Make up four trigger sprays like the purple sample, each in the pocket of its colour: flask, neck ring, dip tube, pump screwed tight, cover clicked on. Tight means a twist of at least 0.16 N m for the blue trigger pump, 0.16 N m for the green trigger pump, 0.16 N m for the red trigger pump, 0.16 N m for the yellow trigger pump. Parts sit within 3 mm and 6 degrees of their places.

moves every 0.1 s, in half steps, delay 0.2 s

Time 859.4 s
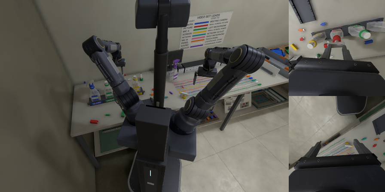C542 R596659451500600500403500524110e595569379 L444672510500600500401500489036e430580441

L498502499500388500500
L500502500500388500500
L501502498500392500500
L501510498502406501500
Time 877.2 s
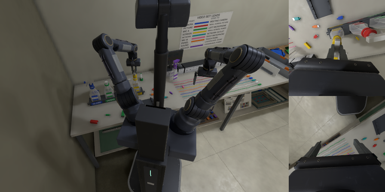C542 R596659451500600500403500524110e595569379 L474676519502600505401501516015e439583455

L500506497499614502500
L500506497499612502500e474524512
L498506496499612502500
L498506496499610502500
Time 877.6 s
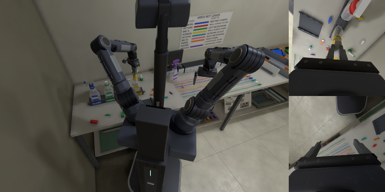C542 R596659451500600500403500524110e595569379 L474677519504600502446500584015e435585457

L498506496499612502500
L497506497499614502500
L497506497499612502500e480526514
L497506497499614502500
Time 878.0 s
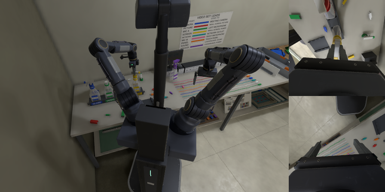C542 R596659451500600500403500524110e595569379 L474677518504600499523500597015e430590459

L497506497500612500500
L497506497500614500500
L497506497500614503500e483528514
L497506497502610501500
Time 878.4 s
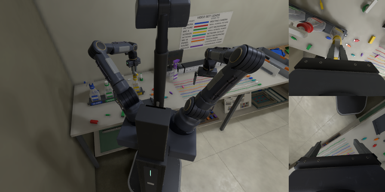C542 R596659451500600500403500524110e595569379 L474677518502600496587500549015e426595462

L496506499500594500500
L497506500500574500500
L498504499499552502500
L498504499502534501525
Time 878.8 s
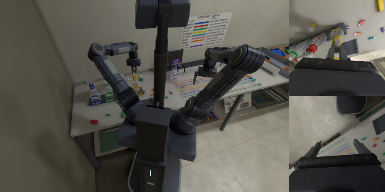C542 R596659451500600500403500524110e595569379 L474677518499600496598500478015e423600464

L498504499500516500500
hold
hold
L500502497502500501500
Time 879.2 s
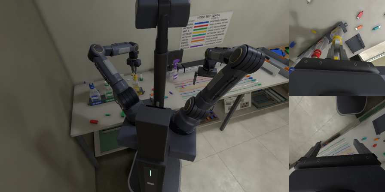C542 R596659451500600500403500524110e595569379 L473677518498600496591500458023e423601465

hold
hold
hold
L501486498500492500500
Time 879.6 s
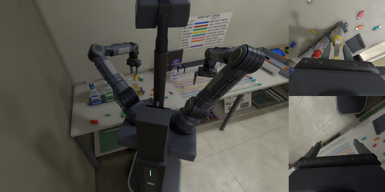C542 R596659451500600500403500524110e595569379 L473677518498600497591501458040e423601465

L501470498500482500500
L500466500500462500500
L498474499500442500500e508482488
L500484497500416500500e509480489
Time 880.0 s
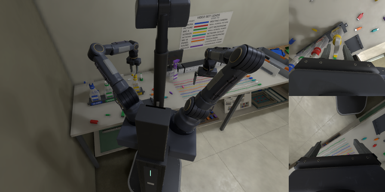C542 R596659451500600500403500524110e595569379 L474673518498600496594501467040e423600464

L501494498500398500500e513478488
L503500500500388500500
L501500498500388500500
L501500498500388500500
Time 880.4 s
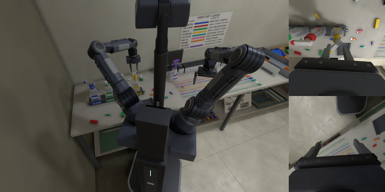C542 R596659451500600500403500524110e595569379 L474670518501600496595501530040e426595461

L501502498500386500500e512478486
L500502500502386501500
L500502500502390501500
L501500498500388500500
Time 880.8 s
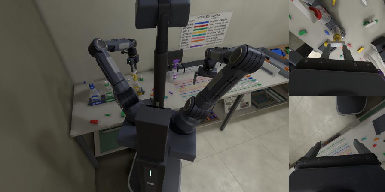C542 R596659451500600500403500524110e595569379 L474670518504600497541501591040e429590458

L500500500500390500500
L499500502500388500500e515484489
L500502500500388500500
L498502499500388500500
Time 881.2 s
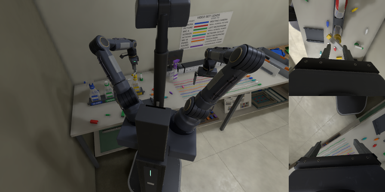C542 R596659451500600500403500524110e595569379 L474670519504600501460501592040e433585455

L498502499500388500500
L498500499500390500500
L498500499502386501500
L498502499500388500500e514492496
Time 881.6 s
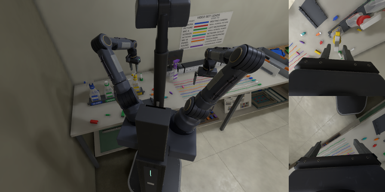C542 R596659451500600500403500524110e595569379 L474670519502600503406501533040e437582454

L498502499501388498500
L498502499500388500500
L500500497500388500500
L500500497500388500500
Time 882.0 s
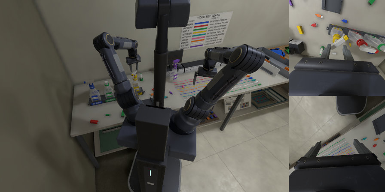C542 R596659451500600500403500524110e595569379 L473670519499600504412501452040e441580453

L500500497502390501500
L500502497502390501500e513498503
L500502497500388500500
L498502499501388498500
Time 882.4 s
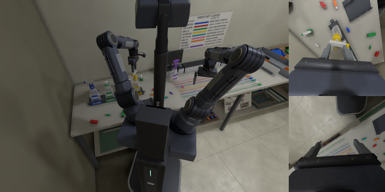C542 R596659451500600500403500524110e595569379 L473670518496600502476501403040e446578453

L501502498501392498500
L500510497500408500500
L500520497500428500500
L500528497500452500500
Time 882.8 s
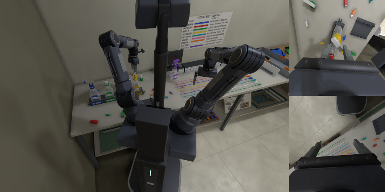C542 R596659451500600500403500524110e595569379 L473670518497600498554500416040e449578454

L500532497500472500500
L500526500
L498516499500498500468
L498508499
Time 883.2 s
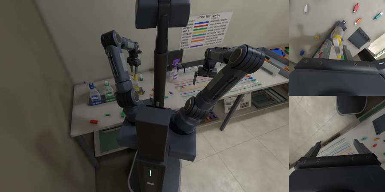C542 R596659451500600500403500524110e595569379 L473676518497600497578500437040e451579456

hold
hold
hold
hold
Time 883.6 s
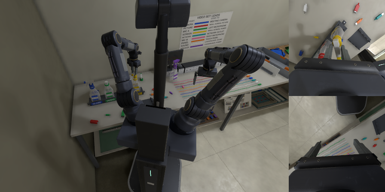C542 R596659451500600500403500524110e595569379 L473677518497600497578500437021e451579457

hold
hold
L500502500502522501500
L500502500500550500500
L498502499500580500500e480504499
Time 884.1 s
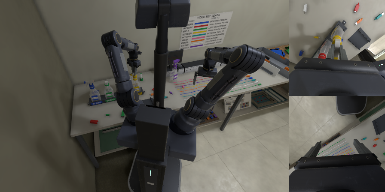C542 R596659451500600500403500524110e595569379 L473677518497600497577500436015e451579457

L498502499500602500500
L500502500500610500500
L500502500500616500500
L500502500500614500500
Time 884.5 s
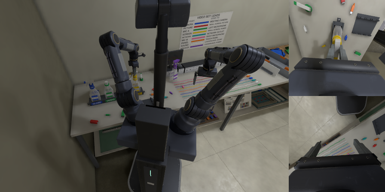C542 R596659451500600500403500524110e595569379 L473678518496600500523501403015e448580457

L500502500500614500500
L501502498500614500500e473510498
L501502498500616500500
L501502498498616499500
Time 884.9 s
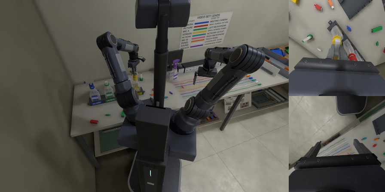C542 R596659451500600500403500524110e595569379 L473678519497600503443501418015e445581456

L501502498498616499500
L501502498499616502500
L503502497499614502500
L500502497497616500500e472518505
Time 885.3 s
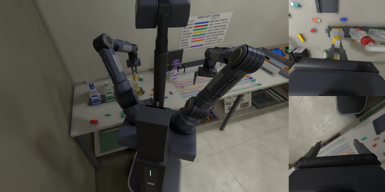C542 R596659451500600500403500524110e595569379 L474678519500600505401501490015e439583456

L500502497498616499500
L500502497498616499500
L503502497500614500500
L501502496500594500500e481520510
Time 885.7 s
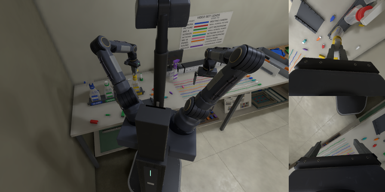C542 R596659451500600500403500524110e595570379 L474678519504600503427501569015e434586457

L500502497500572500500
L500502497500552500500
L500502497499530502521
L500502497499514502500
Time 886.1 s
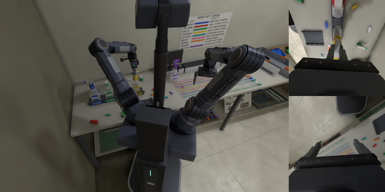C542 R596659451500600500403500524110e595570379 L474678518504600500483500598015e430590459

hold
hold
L498502499500500500500
hold
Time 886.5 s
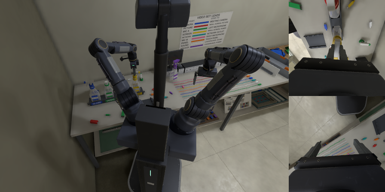C542 R596659451500600500403500524110e595570379 L474678518504600500492500600017e430591459

L501498498
L501484498500492500500
L501472498500482500500
L500468500500462500500
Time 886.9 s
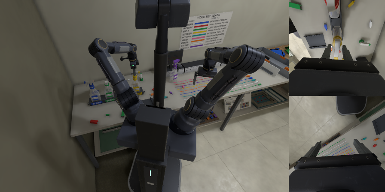C542 R596659451500600500403500524110e595570379 L474678518504600500492501600036e429591459

L498472499500440500500
L498484499500418500500
L500494500500398500500e516484490
L500500500500388500500
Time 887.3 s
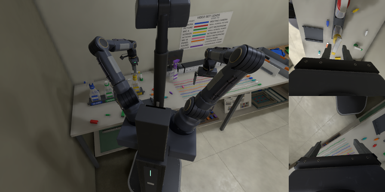C542 R596659451500600500403500524110e595570379 L474671518504600501459500591036e432587456

L498502499500388500500
L498500499500386500500
L498500499500386500500
L500500500500388500500
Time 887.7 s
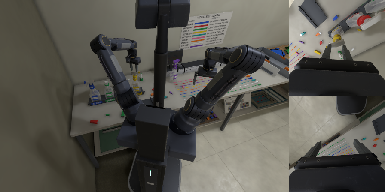C542 R596659451500600500403500524110e595570379 L474671519502600503405501532036e436583454

L498502499500388500500e514492502
L498502499501388498500
L498502499500388500500
L500502497500386500500
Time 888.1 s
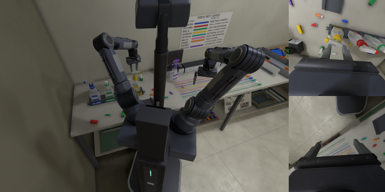C542 R596659451500600500403500524110e595569379 L473671519499600504413500451036e440581454

L500502497502392501500
L498510496502406501500
L500518497500426500500e506504508
L498528499500454500500
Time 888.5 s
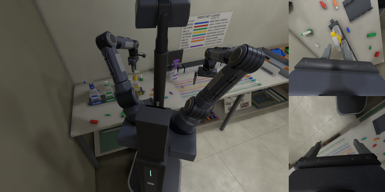C542 R596659451500600500403500524110e595569379 L473671519496600502476501403036e444579454

L498532499500474500500
L501526498501488498500
L501516498501496498472
L498508499500500500500
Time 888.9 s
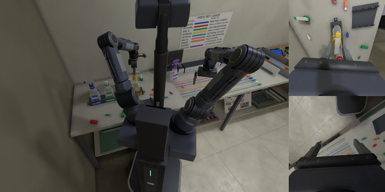C542 R596659451500600500403500524110e595569379 L473677518496600500507500400036e446580456

L498504499
hold
hold
hold
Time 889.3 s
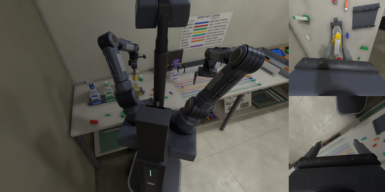C542 R596659451500600500403500524110e595569379 L473678518496600500508500400027e446581457

hold
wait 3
L501500498500524500500
L500502500500550500500
L500502500500580500500
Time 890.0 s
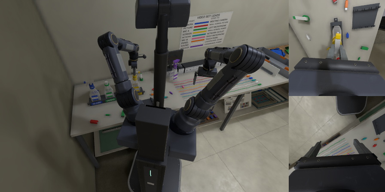C542 R596659451500600500403500524110e595569379 L473678518496600500507500400015e446581457

L500502500500602500500
L501502498501610498500
L501502498501614498500e473508498
L500502500500614500500
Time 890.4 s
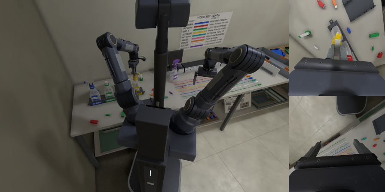C542 R596659451500600500403500524110e595569379 L473678519496600502455500411015e444582457

L500502500500614500500
L501502498500612500500
L501502498500612500500e475516502
L501502498500614500500
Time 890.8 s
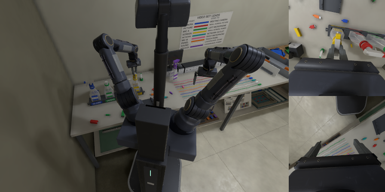C542 R596659451500600500403500524110e595569379 L473678519500600504403501475015e438583457

L501502498500614500500
L501502498500616500500
L500502497500610500500e477522509
L500502497500598500500
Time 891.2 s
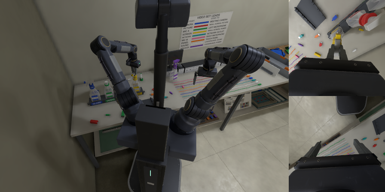C542 R596659451500600500403500524110e595569379 L474678519503600503417500556015e434587457

L500502497500580500500
L500502497500560500500
L500502497500544500500
L501502498500530500500
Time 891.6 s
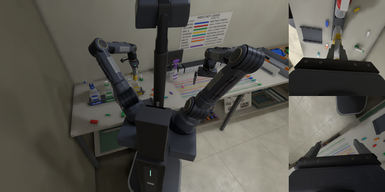C542 R596659451500600500403500524110e595569379 L474678519504600501472500596015e429591459

hold
hold
hold
hold
